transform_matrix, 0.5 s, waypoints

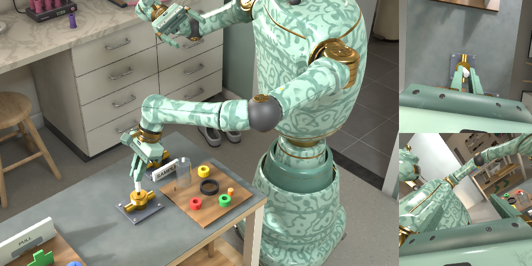R 387 -148 364, -33 94 -7, 87 28 -40, 110. L 682 181 132, 37 7 -93, 21 -98 0, 14. Camera 939 1280 1141, -30 -73 -61, -92 38 -1
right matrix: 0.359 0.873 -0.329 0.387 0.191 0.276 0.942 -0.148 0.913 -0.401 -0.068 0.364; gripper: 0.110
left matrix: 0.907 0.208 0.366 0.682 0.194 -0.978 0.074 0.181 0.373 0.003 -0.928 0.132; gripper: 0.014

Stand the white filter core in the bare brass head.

left matrix: 0.907 0.207 0.366 0.682 0.194 -0.978 0.074 0.180 0.373 0.004 -0.928 0.115; gripper: 0.030
